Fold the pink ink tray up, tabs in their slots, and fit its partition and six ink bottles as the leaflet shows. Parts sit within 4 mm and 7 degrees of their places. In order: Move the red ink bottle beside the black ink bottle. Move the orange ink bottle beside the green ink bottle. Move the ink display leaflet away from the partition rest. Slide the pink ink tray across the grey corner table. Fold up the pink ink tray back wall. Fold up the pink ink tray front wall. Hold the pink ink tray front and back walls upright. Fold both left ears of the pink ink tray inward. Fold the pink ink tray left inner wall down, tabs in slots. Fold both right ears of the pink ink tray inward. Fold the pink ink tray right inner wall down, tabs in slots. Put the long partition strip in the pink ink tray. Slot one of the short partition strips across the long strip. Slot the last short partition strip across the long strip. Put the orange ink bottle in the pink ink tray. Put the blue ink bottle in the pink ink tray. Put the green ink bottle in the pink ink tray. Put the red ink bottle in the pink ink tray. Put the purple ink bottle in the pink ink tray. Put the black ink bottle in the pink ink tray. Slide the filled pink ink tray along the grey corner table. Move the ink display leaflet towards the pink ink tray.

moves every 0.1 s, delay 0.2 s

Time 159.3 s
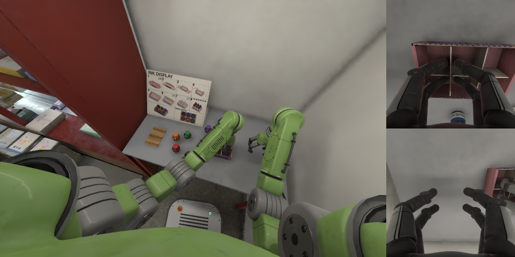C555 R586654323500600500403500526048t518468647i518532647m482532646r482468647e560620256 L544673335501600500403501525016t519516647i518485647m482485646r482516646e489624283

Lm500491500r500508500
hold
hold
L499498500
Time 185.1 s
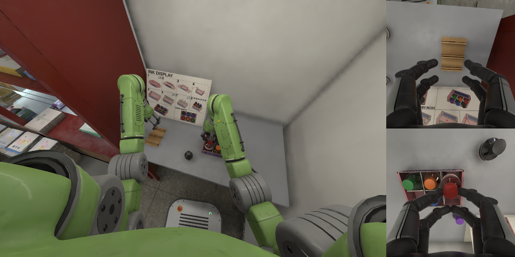C555 R526652339499600501403499525022t518482647i518519647m482506642r482493642e545611266 L442643354500600500404500526048t519532646i518468647m482468646r482532646e451604282

hold
R501499499 L502499499
R502499499
hold
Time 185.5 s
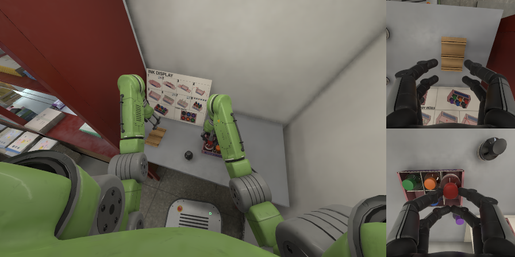C555 R526652338499600501403499526022t518482647i518519647m482506642r482493642e546611266 L443643354500600500404500526048t519532646i518468647m482468646r482532646e451605282

hold
hold
R498503498
R496506497499500500500
R496510498
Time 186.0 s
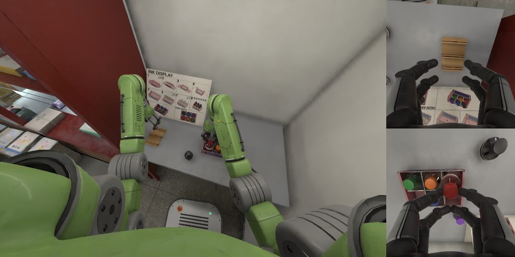C555 R527652339499600501403499526022t518482647i518519647m482506642r482493642e546611266 L443643354500600500404500526048t519532646i518468647m482468646r482532646e451605282

R499513499
R500519499
R500523499
R500520499
